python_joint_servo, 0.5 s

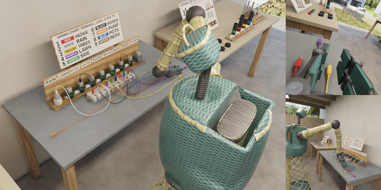R joints 126 45 -4 113 -114 -88 -13, 498 -714 74, -25 -91 -34, -97 26 0, 28. Torso joints 680. Base. Camera -266 944 1355, 41 -64 -65, -82 -58 5
arm.servo_j([2.205, 0.783, -0.063, 1.965, -1.984, -1.540, -0.229])
arm.gripper.move(0.028)
torso.move(0.680)
base.move(0.000, 0.000, 0.000)

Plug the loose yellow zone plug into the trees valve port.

arm.servo_j([2.146, 0.772, -0.088, 1.964, -2.064, -1.519, -0.180])
